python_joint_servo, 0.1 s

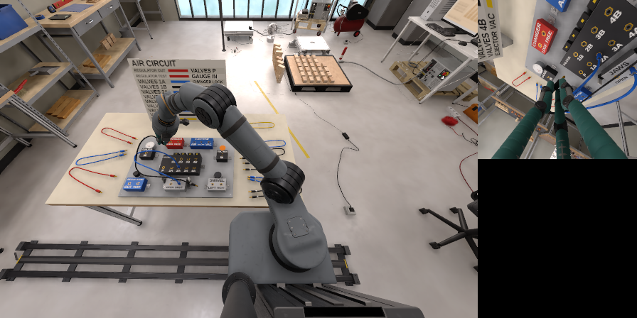R joints -14 -42 47 74 7 36 -129, 515 549 196, 15 47 -87, -26 -83 -50, 15. Torso joints 827. Base. Head 0 57. Camera 10 168 816, 54 0 -84, 0 -100 0
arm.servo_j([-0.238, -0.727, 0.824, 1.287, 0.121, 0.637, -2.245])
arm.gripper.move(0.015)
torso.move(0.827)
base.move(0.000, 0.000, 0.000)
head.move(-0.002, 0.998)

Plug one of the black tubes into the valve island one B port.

arm.servo_j([-0.198, -0.778, 0.915, 1.302, 0.206, 0.514, -2.266])
arm.gripper.move(0.000)
